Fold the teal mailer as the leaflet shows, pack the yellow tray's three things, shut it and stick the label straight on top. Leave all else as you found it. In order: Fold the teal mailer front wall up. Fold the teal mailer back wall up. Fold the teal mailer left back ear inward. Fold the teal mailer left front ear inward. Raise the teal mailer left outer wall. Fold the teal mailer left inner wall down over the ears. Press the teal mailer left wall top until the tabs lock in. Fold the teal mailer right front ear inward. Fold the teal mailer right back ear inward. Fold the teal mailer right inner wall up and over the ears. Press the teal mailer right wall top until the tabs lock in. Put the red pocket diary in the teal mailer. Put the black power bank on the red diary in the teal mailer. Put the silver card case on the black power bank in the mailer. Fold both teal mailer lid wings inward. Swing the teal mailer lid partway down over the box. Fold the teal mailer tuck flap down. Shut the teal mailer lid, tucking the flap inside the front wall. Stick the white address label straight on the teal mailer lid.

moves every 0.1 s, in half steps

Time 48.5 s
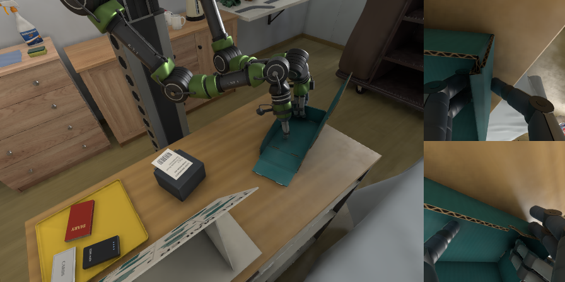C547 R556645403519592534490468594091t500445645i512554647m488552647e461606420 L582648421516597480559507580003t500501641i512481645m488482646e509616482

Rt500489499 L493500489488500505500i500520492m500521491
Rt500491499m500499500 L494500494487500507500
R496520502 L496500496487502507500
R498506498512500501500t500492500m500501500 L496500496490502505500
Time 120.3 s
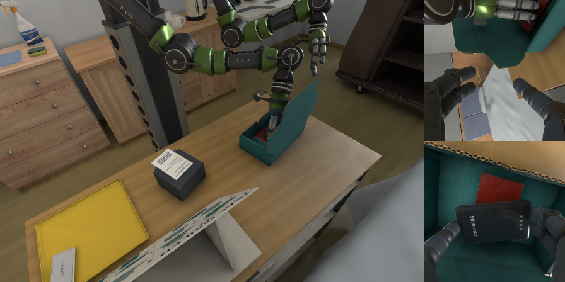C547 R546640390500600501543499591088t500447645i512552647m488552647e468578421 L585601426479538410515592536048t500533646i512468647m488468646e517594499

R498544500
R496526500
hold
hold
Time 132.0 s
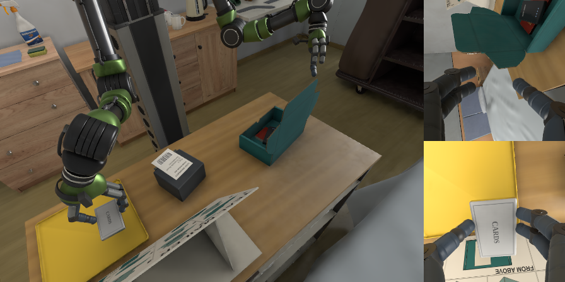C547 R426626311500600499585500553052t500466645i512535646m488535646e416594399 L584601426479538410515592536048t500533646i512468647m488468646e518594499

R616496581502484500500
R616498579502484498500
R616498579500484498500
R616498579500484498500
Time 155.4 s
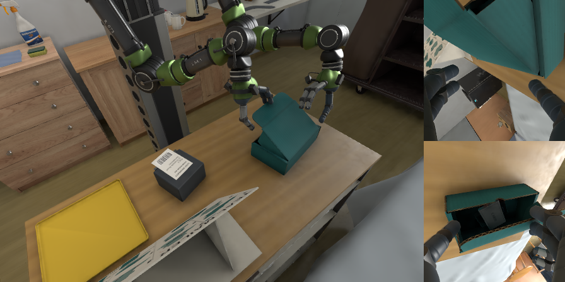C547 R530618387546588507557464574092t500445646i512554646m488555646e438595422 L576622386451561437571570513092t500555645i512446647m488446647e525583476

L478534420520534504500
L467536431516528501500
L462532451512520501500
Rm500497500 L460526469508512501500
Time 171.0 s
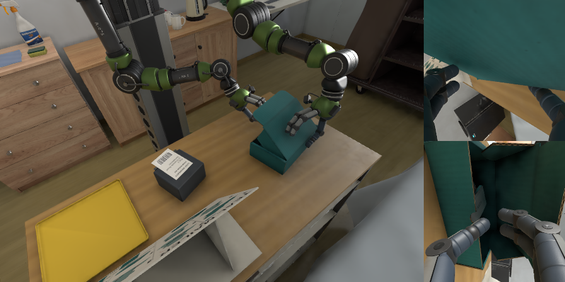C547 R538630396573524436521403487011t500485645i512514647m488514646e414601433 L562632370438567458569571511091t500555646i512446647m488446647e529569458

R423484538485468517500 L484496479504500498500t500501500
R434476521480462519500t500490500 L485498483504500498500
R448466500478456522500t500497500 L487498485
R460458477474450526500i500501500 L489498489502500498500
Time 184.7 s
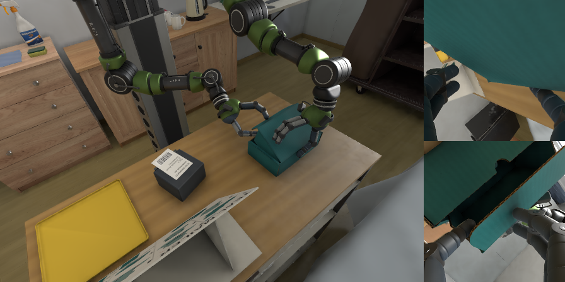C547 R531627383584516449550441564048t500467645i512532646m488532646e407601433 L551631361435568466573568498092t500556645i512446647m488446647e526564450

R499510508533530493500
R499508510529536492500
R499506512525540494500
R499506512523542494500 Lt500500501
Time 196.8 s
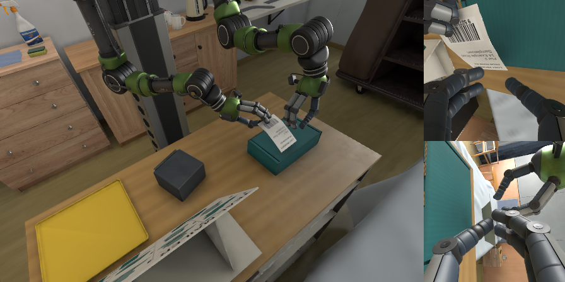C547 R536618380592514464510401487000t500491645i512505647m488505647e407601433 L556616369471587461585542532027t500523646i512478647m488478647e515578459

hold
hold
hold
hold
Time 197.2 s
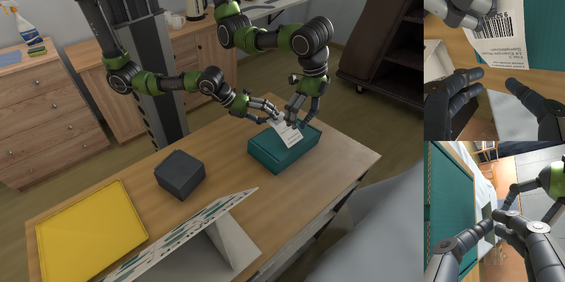C547 R541620384591514462510401486000t500491645i512505647m488505647e410601432 L556616369471587461585542532027t500523646i512478647m488478647e515578459

hold
R500500500513502509500
R500500500525502516500
R500500500532502521500 L500502502
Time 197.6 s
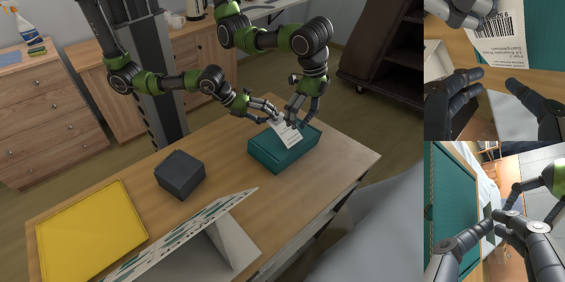C547 R541620384591520463514403481000t500491645i512505647m488505647e412601431 L556616369471587461585542532027t500523646i512478647m488478647e515578459

R500504502532502521500 L498506502
R500514502525502516500 L498516502
R500522502 L496526504
R498530502506500504500 L496536504
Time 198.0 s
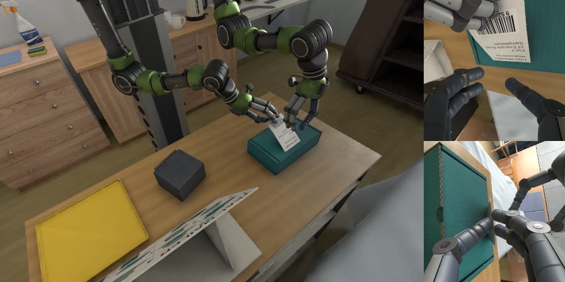C547 R541623384588534466522409466000t500491645i512505647m488505647e417600429 L556618369471587461585542532027t500523646i512478647m488478647e514579459

R498532502 L494542506500502500500
R498530500504500502500 L494544504
R500526500508500505500 L496544504
R500516500513500509500 L498544502
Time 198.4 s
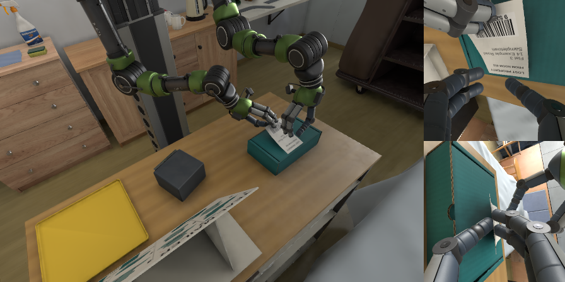C547 R541628384587536467524410464000t500491645i512505647m488505647e417600429 L555625370471587461585542531027t500523646i512478647m488478647e514580460

R500510500519500514500 L498542502
R500506500525500520500 L500536502
R500506498530500522500 L498528502
R502504498534500525500 L498520502
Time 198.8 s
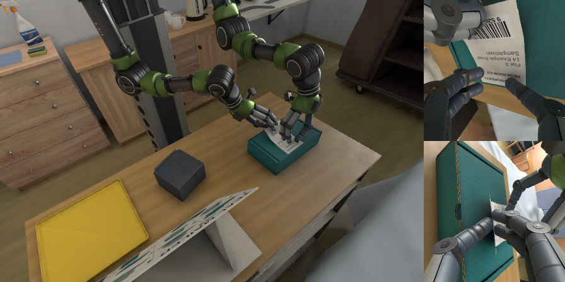C547 R541630384583548472532418453000t500491645i512505647m488505647e422599426 L555632370471587461585542531027t500522645i512478647m488478647e513580461

R502504498536500525500 L498516502
R502506498536498527500 L496516502
R502506498534498527500 L496516502t500504501
R500504500525498520500m500493497
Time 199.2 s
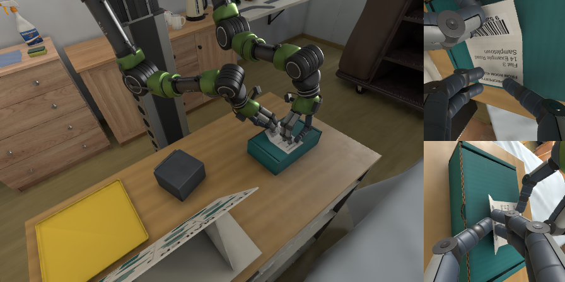C547 R542632384575564484543434438000t500491645i512504647m488506647e431597420 L556633370472588461585542531023t500519644i512478647m488478647e513580461

R498500502515500511500 L494512502t500506502
R498500502 Lt500508503
Lt500509503
Lt500510504
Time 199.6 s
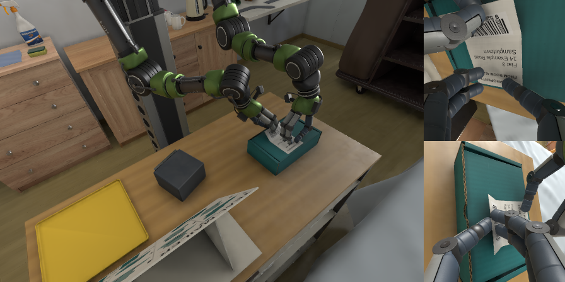C547 R542632384571569488546441434000t500491646i512504646m488507648e434596419 L556633370472588461585541531023t500519644i512478647m488478647e513580461

Lt500510504
R500498500t500503498i500498499m500496498 Lt500511504
R500496498t500501500i500500501m500499500 Lt500512504
R502496498t500498500i500502500m500501500 L494514502t500513503
R502494496t500497500i500503500m500503500
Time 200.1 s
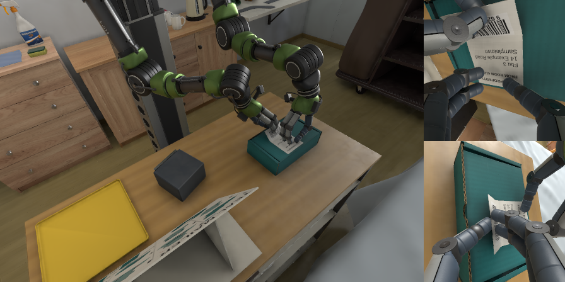C547 R542631384571569488546441434000t500490646i512505647m488507648e435596418 L556632370472588461586541531024t500520645i512478647m488478647e513580461

R502494496t500496500i500504500m500504500 Lt500514503
Rt500492500i500510500m500509500
Rt500491500i500510500 Lt500515504
Rt500492499m500505499
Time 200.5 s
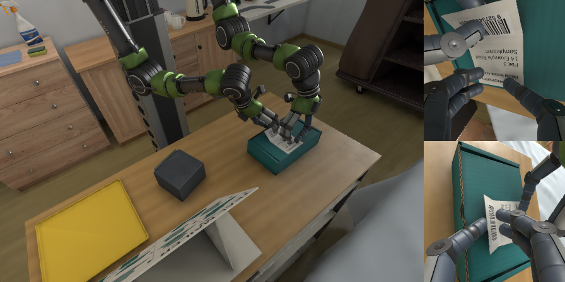C547 R542631383571569488546441434013t500483646i512512647m488514648e435595418 L556632370472588461585541531024t500520645i512478647m488478647e513580461

Rt500494499i500504500 Lt500516504
hold
R498498504 Lt500517503
R495498508t500499500
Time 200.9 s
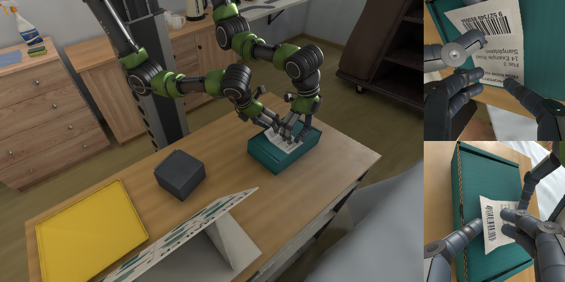C547 R542631383572569488546441434021t500478645i512516647m488516647e435595418 L556632370472588461585541531025t500520645i512478647m488478647e513580461

R491498511t500501500 Lt500518503
R489500515
R489498517t500501500 Lt500519504
R486498519
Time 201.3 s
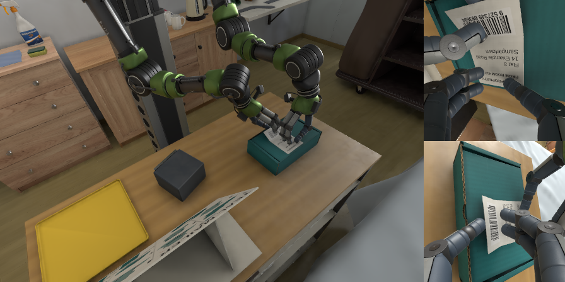C547 R542631384572569488546441434018t500481645i512516647m488516647e434596419 L556632370472588461585542531025t500521645i512478647m488478647e513580461

R486496519t500500499 Lt500520504
R487498515t500502500
R491502511t500503500
R495502508 Lt500519503
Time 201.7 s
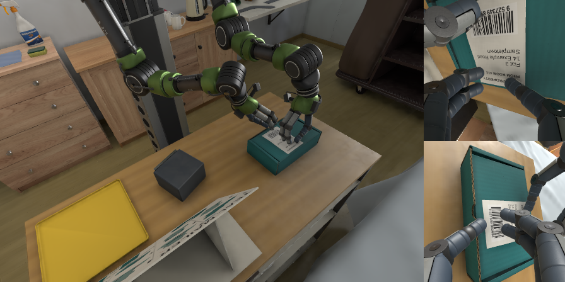C547 R539631387572569488546441434017t500482645i512516647m488516647e432597420 L555632370472588461586541531027t500522646i512478647m488478647e513580461

hold
hold
Lt500520503
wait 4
R504502500
Lt500521503
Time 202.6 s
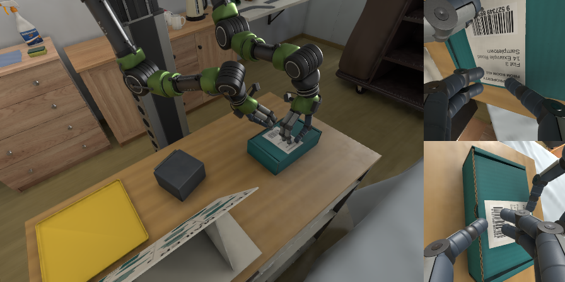C547 R539631387572569488546441434016t500483645i512516647m488516647e431597420 L555632369472588461586541531027t500522646i512478647m488478647e513580461

hold
hold
R487496509496500498500 L498518504502500500500t500525502i500496500m500496500
R473496518492500495500 L498514502506500494500t500527501i500495500m500495500
R448510528477500486500 L496506502515500483500t500528501m500495500
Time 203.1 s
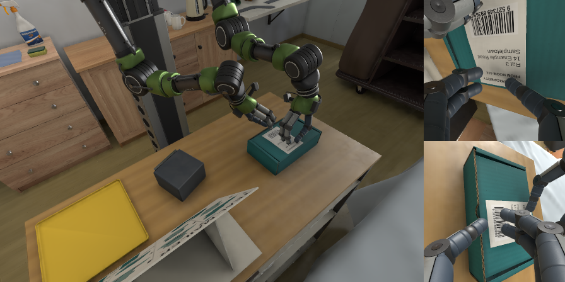C547 R538631388572568488546440434016t500483645i512516647m488516647e429598422 L555632369472588461586541531029t500523645i512477647m488477647e513580460

R431526533464498477500 L494498500526500470500t500529501
R424540526458498471500 L492494499537500461500
R429544514460498473500 L490492497543500459500
R448544496472500480500 L492494495545498465500t500506500
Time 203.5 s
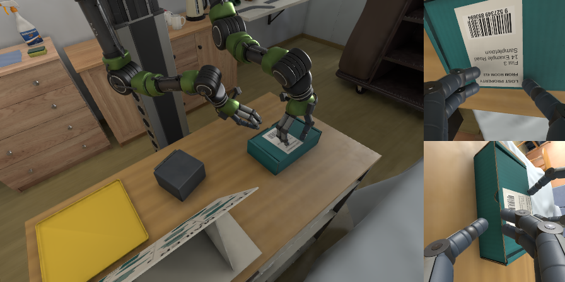C547 R527636392581554475536422449016t500483645i512516647m488516647e409601432 L555632369490597479591517537058t500549646i512473647m488473647e509577454

R469542482 L494494494540496475500t500489500
R488534477 L496502496527498484500t500480500
R498526480 L496510500515498493500t500481499
R501516488 L498514502
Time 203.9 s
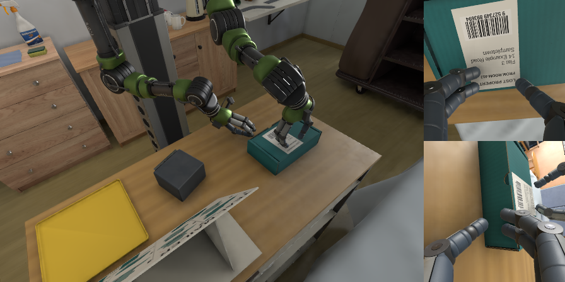C547 R523642389583548472532417455016t500483645i512516647m488516647e404601434 L554632369502600497592500539043t500534646i512473647m488473647e508569445

R503510490 L500516504
R503506492 L500518504
R505502492 L498518506t500499500
L489512515
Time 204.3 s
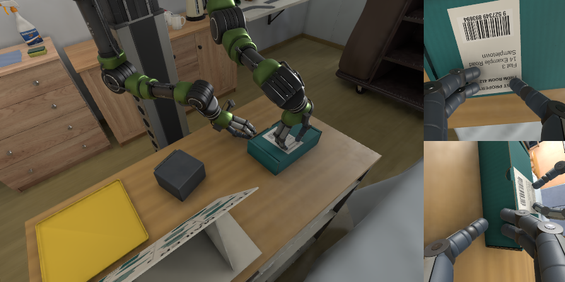C547 R524643387583548472532417455016t500483645i512516647m488516646e405601434 L554634369502600497592499540038t500529645i512473647m488473647e508568444

L480512528
L473512540t500499500i500499500
L468512546
Rm500503501 L466510547
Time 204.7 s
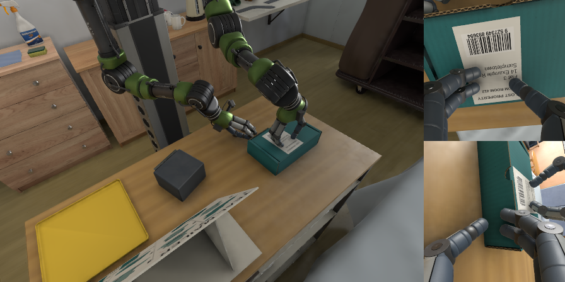C547 R524643387583548472532417455015t500483645i512516647m488514646e406601433 L551635373502600496592499540037t500528645i512474646m488474646e505574450

L466510547
L466510547i500498500
Rm500504502 L468510546i500498501
L468508546i500498501
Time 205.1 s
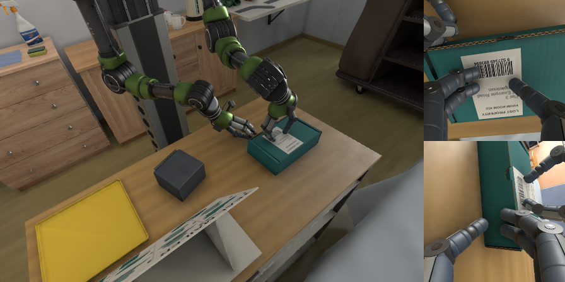C547 R524643387583548472532417455015t500483645i512516647m488514646e406601433 L546635380502600496592499540037t500528645i512473646m488474646e502581457

R500498502 L468506544i500498501m500498500
R493484511m500505502 L477490532
R484466523 L486472519
R477452534m500504501 L496454506i500499500
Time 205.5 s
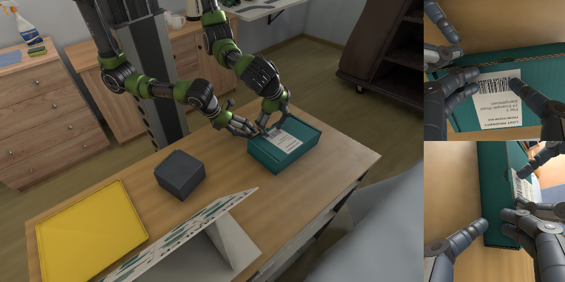C547 R523641388583548472532417455017t500483645i512516647m488518648e405601434 L542634385502600497592499540038t500528645i512472647m488472646e499585462

R473450536m500500499 L498446502m500501500
R480462528m500498499 L500460502i500501500
L500476502
hold
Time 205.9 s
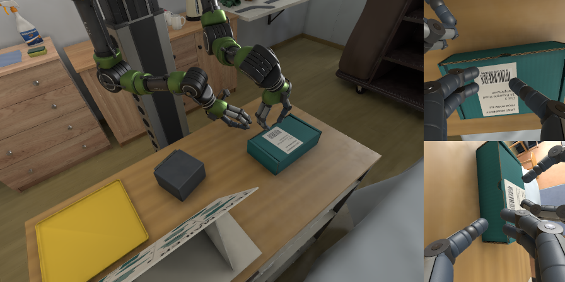C547 R519635393583548472532417455017t500483645i512516647m488517647e400601436 L542627385502600497592499540038t500528645i512472647m488473646e500585461

Rm500499500
hold
hold
hold
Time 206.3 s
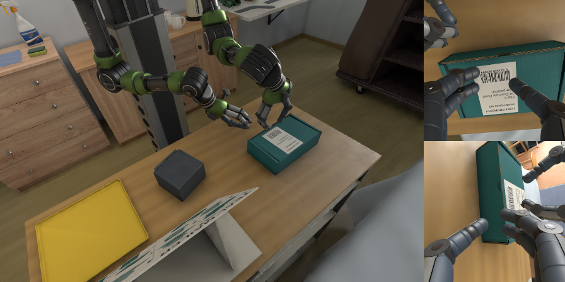C547 R520635393583548472532417455016t500483645i512516647m488517647e400601436 L542627385502600497592499540038t500528645i512473647m488473646e500585461

hold
R498498504
hold
R498498504
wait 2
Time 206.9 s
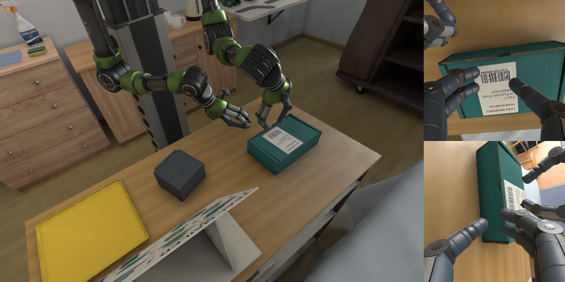C547 R519635393583548472532417455016t500483645i512516647m488516647e400601436 L542627385502600497592499540038t500528645i512473647m488473646e500585461

R474474498t500491501i500509500m500508500 L515474517492508497500t500509500i500492500m500492500
R450448494t500483501i500517500m500517500 L532448533484516497500t500517500i500483500m500483500
R430428492t500476500i500524500m500524500 L545426546478522496500t500524500i500476500m500476500
R426422492t500473500i500527500m500527500 L548420552476524496500t500527500i500473500m500473500
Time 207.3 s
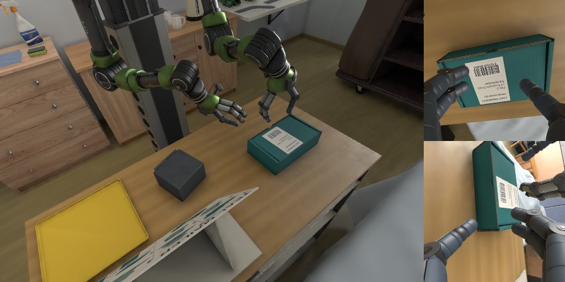C547 R511627392583548472532417455052t500464646i512534647m488534647e396600438 L547619389503599488595501532074t500547646i512455647m488455647e500588467

R424420492t500472499i500528499m500528499 L550418550476524496500t500522500i500478499m500478500
R425420488t500476499i500525499m500525499 L552420550476524496500
R427420488 L552420548476524496500
R429426490t500492500 L549424546478522494500
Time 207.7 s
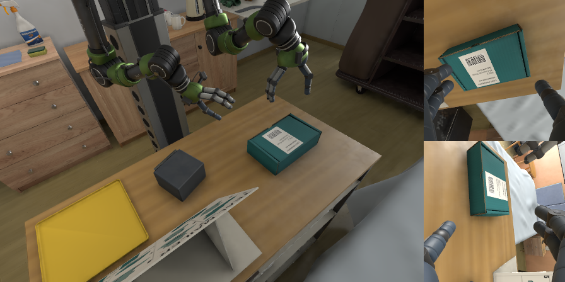C547 R499614390583548472532417455106t500438645i512561646m488561647e391599443 L556605397502597474598503518109t500564646i512438647m488438647e502592475

R448446494i500503500 L533444535484516497500
hold
hold
hold
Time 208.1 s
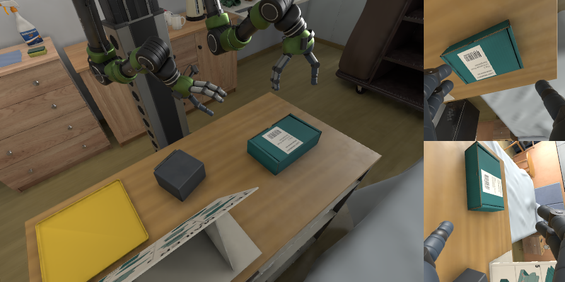C547 R494609389583548472533417455110t500436646i512563646m488563647e390598446 L559600400501595469599503512110t500564646i512437646m488438647e504592478

hold
hold
hold
hold
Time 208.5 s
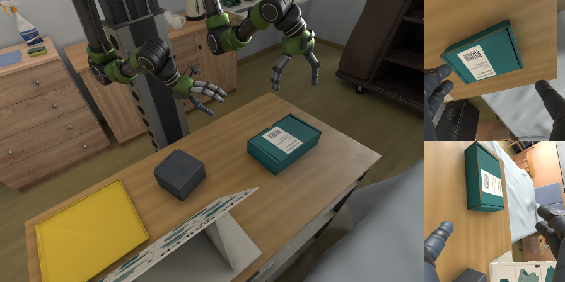C547 R494609389583548472532417455110t500436646i512563646m488563647e390598446 L559600400501595469599503512110t500564646i512437646m488438647e504592478

hold
hold
hold
hold
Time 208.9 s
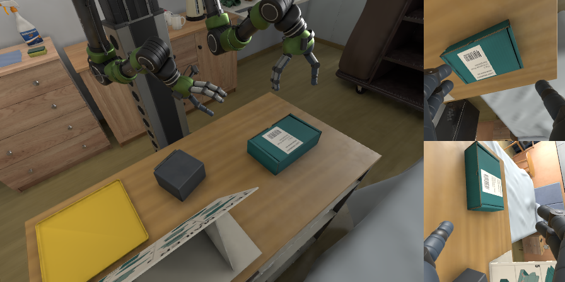C547 R494609389583548472532417455110t500436646i512563646m488563647e390598446 L559600400501595469599503512110t500564646i512437646m488438647e504592478

done
